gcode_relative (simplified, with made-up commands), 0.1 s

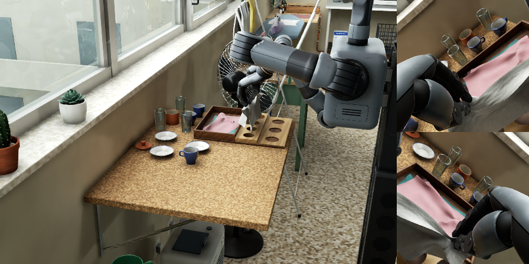R 433 -328 168, -1 5 -100, 100 9 -1, 0, tips 15 41 124, 24 52 125, 6 52 125, -13 48 121. L 427 -166 167, 0 -5 -100, -100 5 0, 0, tips 17 -46 120, 24 -58 124, 6 -55 124, -13 -52 121. Base. Camera 91 1618 794, 27 -88 -39, -96 -29 0

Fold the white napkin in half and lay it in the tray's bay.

T1 G91 G1 X-0.9 Y-6.5 Z-4.5
T2 G91 G1 X-0.7 Y-5.7 Z-4.5
